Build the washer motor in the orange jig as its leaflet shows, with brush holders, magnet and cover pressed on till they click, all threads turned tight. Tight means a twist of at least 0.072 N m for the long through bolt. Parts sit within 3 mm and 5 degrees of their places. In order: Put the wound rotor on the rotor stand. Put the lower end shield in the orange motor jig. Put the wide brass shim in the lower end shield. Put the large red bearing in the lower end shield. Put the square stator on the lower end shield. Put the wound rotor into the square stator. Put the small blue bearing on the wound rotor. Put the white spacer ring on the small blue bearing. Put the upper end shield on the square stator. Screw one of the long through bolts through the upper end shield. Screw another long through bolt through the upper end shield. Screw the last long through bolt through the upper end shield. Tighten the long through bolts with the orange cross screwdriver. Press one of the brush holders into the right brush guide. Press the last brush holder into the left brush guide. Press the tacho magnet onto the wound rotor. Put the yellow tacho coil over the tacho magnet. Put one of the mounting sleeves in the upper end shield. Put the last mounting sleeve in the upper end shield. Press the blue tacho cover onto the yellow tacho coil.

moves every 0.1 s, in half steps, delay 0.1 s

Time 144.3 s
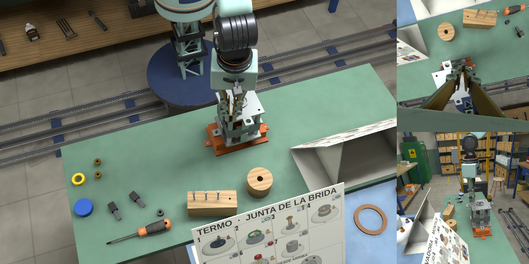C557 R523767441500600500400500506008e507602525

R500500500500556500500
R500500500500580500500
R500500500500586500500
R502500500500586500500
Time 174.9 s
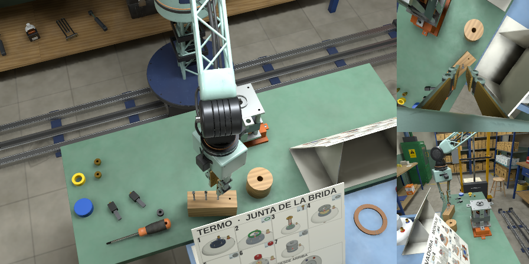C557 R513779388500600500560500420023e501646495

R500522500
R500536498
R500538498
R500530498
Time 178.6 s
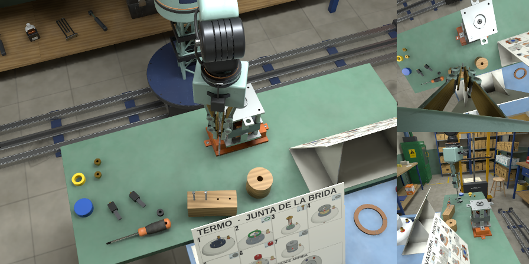C557 R514746413500600499599500489008e500608519

R503480542502462500500
R503478542504462500500
R504480546504460500500
R503480544502462500500
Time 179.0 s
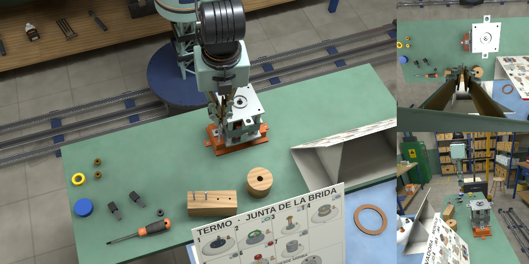C557 R515741423500600499598500520008e500598527

R503480544502462500500
R503478542502462502500
R503480544502460502500
R503480542502462500500
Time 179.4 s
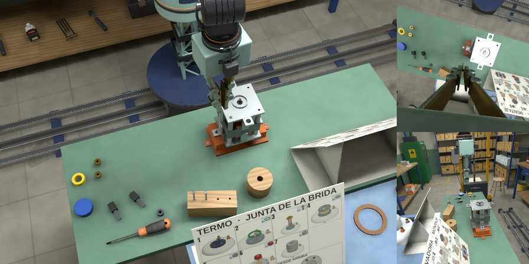C557 R515737431500600499590500544008e500593533

R501480542502462500500
R501482542502462500500
R503482544504462501500
R503482544502462502500
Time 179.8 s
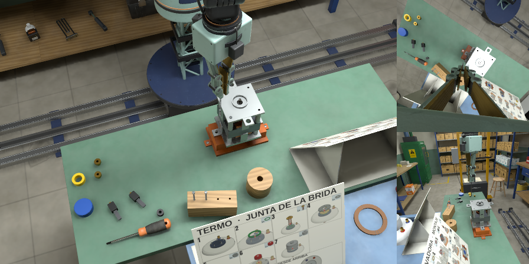C557 R515734440500600499574501567008e500587540

R503484544502460500500
R501486542502460500500
R501488542502462500500
R503492544504462500500
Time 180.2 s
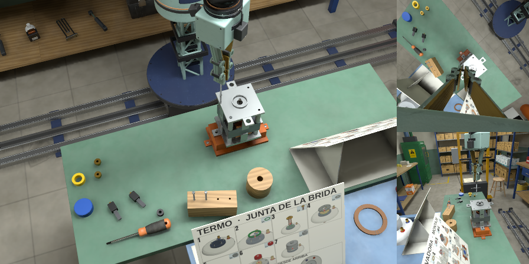C557 R516730449500600498552501585008e500581548

R503494544502462500500
R503502540502464500500
R502508536502468500500
R501522528502474502500
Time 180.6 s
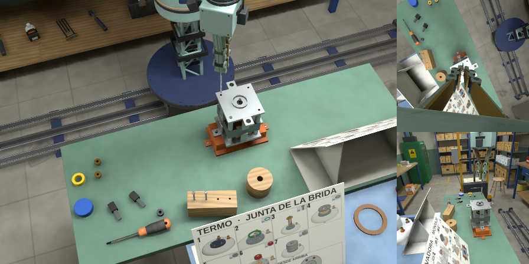C557 R516729458501600499528501596008e499577554

R500536520502482502500
R501538508
R500530504502498500500
R500514500
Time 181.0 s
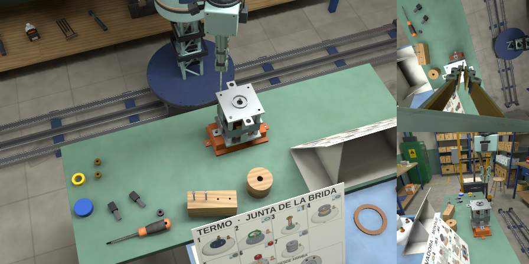C557 R517736462500600500514500599008e500577553

hold
hold
hold
R500502500
R500506500500500498500
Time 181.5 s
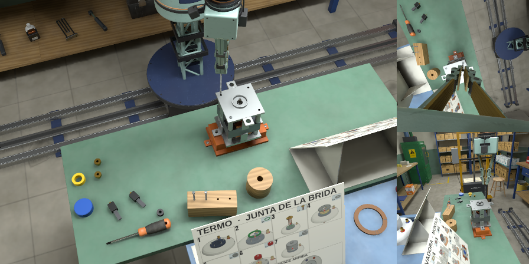C557 R517737462500600500514500599008e500578552

R500508500
R500510502
R500510502
R500512500
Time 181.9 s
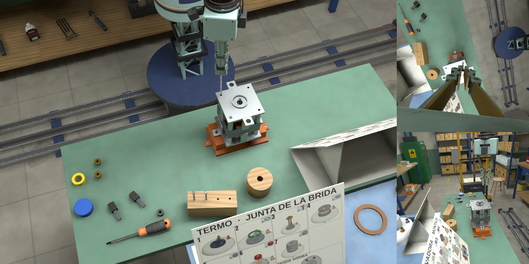C557 R517739462501600500514500599008e500578551

R500510500
R500510500
R500508500
hold
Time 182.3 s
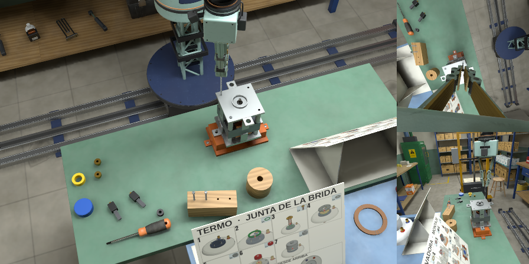C557 R517741462501600500514500599008e500579550

hold
hold
R500512500
R500528500
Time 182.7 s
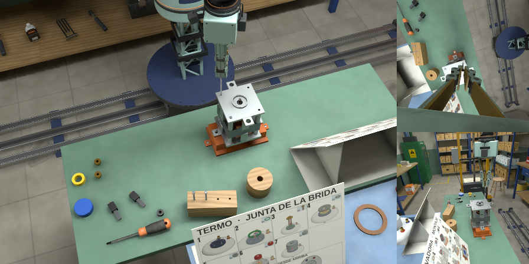C557 R517741462501600500514500599008e500579550

R500546500
R500552500
R500556500
R500558500
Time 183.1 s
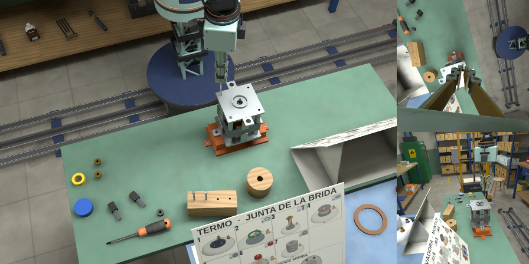C557 R517749462501600501514499599008e501583545

R500556500
R500554500
R500544500
R500534500
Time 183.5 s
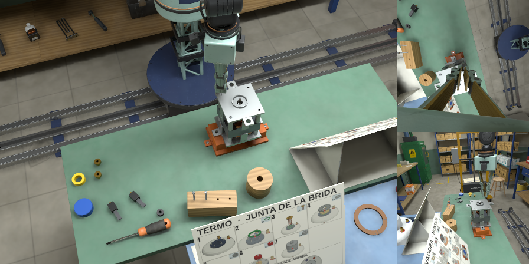C557 R517761462501600501514499599008e502588539

R500522500498500500500
R500514500
hold
R500502500
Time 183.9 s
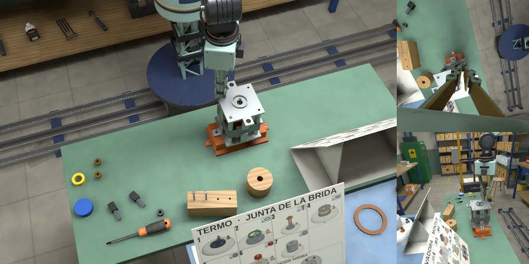C557 R517767462501600500514500599008e503591536

hold
hold
hold
R500500498500506500500
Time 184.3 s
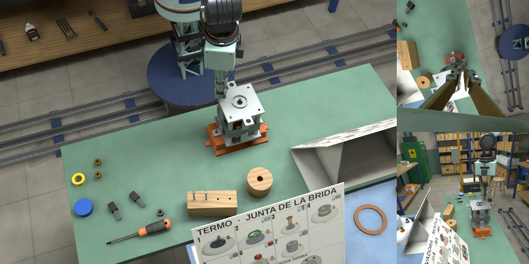C557 R517767462501600500514500599008e503591536

R500500498500534500500
R500500498500564500500
R500500498498582500500
R500500498500586500500
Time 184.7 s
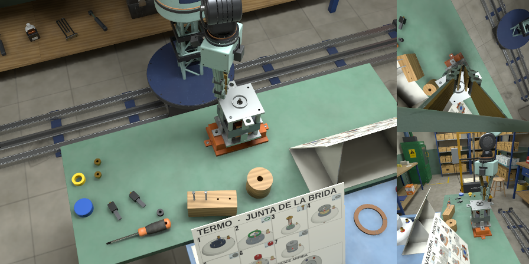C557 R517767462501600500550500587008e503591536

R502500500500586500500
R502500500500586500500
R502500500498584500500
R500500500500586498500
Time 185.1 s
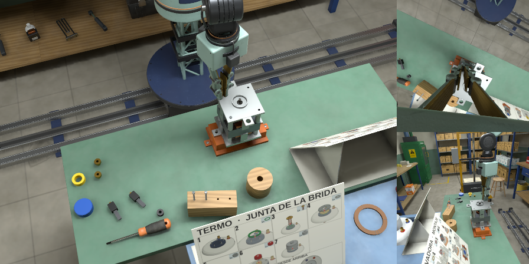C557 R516767462500600499587501549008e503591536

R500500500500586498500
R502500500500586498500
R502500500500584500500
R502500500500584500500
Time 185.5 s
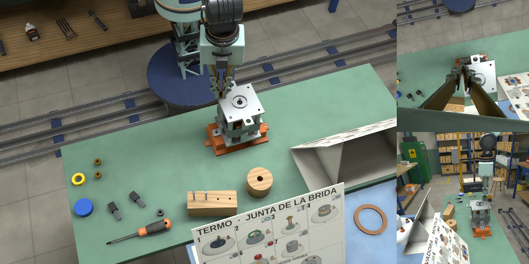C557 R516767462500600499599500490008e503591536

R502500500498584500500
R502500500498586500500
R502500500498586500500
R504500500500586500500
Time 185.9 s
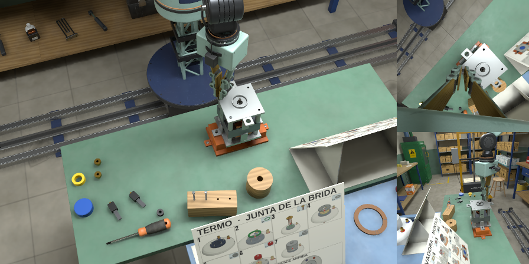C557 R516767462499600499576500435008e503591536

R504500500500586500500
R504500498500586500500
R504500498500584500500
R504500498500586500500
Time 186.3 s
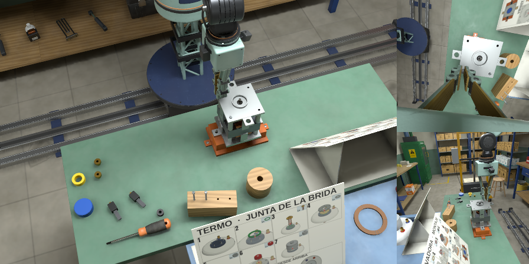C557 R516767462499600500517500401008e504591536

R504500498500586500500
R504500498500586500500
R504500498500584500500
R504500498500586500500
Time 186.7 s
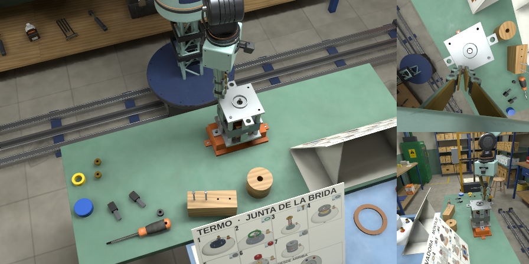C557 R516767463499600500464500407008e504591536

R504500498500586500500
R504500498500588500500
R504500498500588500500
R503500496500566500500
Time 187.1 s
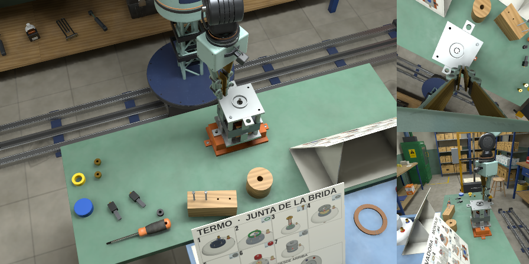C557 R516767463500600501417500445008e504591536

R503500496500532500500
hold
hold
R500500500
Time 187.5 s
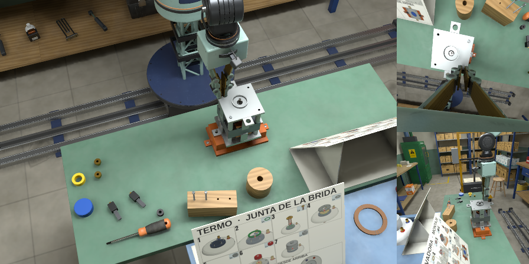C557 R516767463500600501407500464008e503591535

hold
hold
hold
R500500500500500500500
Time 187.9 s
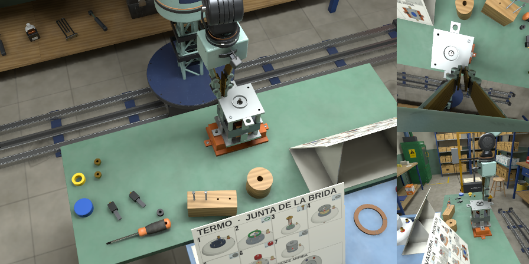C557 R516767463500600501407500464008e503591536

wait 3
R500500500500500500510
R500500500500500500507
hold
hold
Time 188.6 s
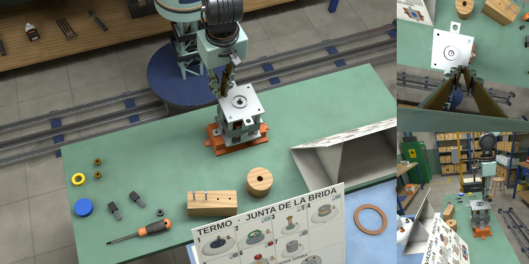C557 R516767463500600500407500464015e503591536

hold
hold
hold
hold
R502500498
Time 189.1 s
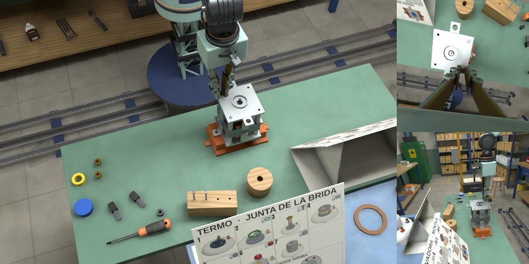C557 R516767463500600501407500464015e503591536

R502500498498476500500
R502500498498442500500
R500500500500420500500
R500500500500414500500
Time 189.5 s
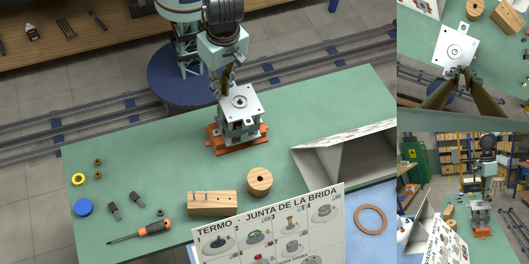C557 R517767462500600500419500441015e504591536

R500500500500414500500
R500500500500412500500
R500502498502412500500
R500500500502414500500
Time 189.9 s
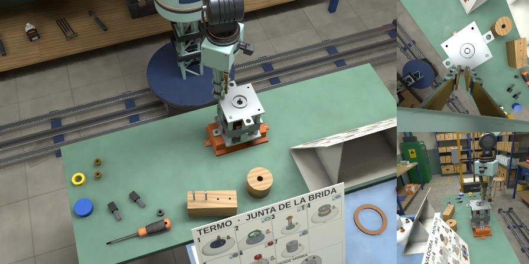C557 R517767462500600500469500405015e504591536

R500500500500414500500
R500500500500414500500
R500500500500414500500
R500500500500414500500
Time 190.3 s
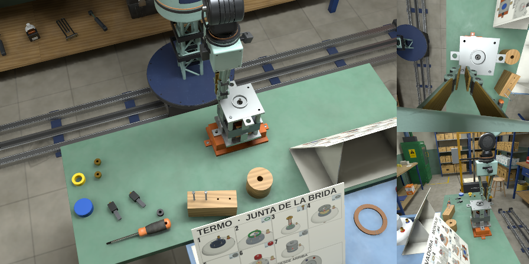C557 R517767462500600500530500405015e504591536

R500500502500416500500
R500500500500416500500
R500500500500414500500
R500500500500414500500
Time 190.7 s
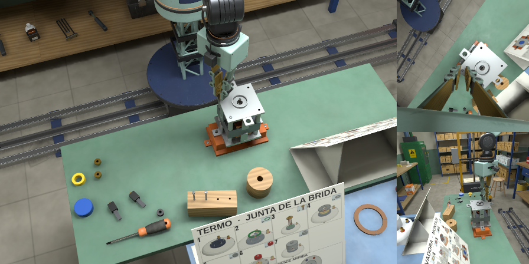C557 R517767462500600500584500446015e504591536

R500500500500414500500
R500500500500414500500
R500500500500414500500
R500500500500414500500
